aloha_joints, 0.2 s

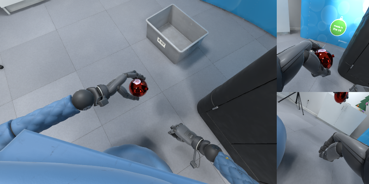R joints 21 33 -47 74 -47 21 67, 397 -145 189, 3 36 -93, 60 74 31, 0, tips 16 40 123, 24 51 125, 6 44 69, -13 41 61. L joints 16 37 -36 118 16 -17 65, 505 71 437, 11 -80 -59, -99 -2 -15, 71, tips 17 -7 124, 28 -94 125, 6 -95 124, -16 -89 121. Torso joints 9. Head 15 69. Camera 294 14 969, 35 9 -93, 26 -97 0
[0.284, 0.650, -0.630, 2.053, 0.272, -0.294, 1.129, 0.74, 0.017, -0.007, 0.124, 0.028, -0.094, 0.125, 0.006, -0.095, 0.124, -0.016, -0.089, 0.121, 0.364, 0.583, -0.829, 1.287, -0.812, 0.372, 1.172, 0.00, 0.016, 0.040, 0.123, 0.024, 0.051, 0.125, 0.006, 0.044, 0.069, -0.013, 0.041, 0.061, 0.009, 0.260, 1.200]

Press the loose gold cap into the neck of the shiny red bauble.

[0.284, 0.650, -0.630, 2.054, 0.272, -0.294, 1.129, 0.59, 0.021, -0.044, 0.117, 0.026, -0.068, 0.125, 0.006, -0.081, 0.124, -0.017, -0.089, 0.121, 0.346, 0.583, -0.843, 1.248, -0.675, 0.129, 1.405, 0.00, 0.018, 0.044, 0.122, 0.024, 0.047, 0.124, 0.006, 0.044, 0.069, -0.013, 0.041, 0.061, 0.009, 0.258, 1.199]
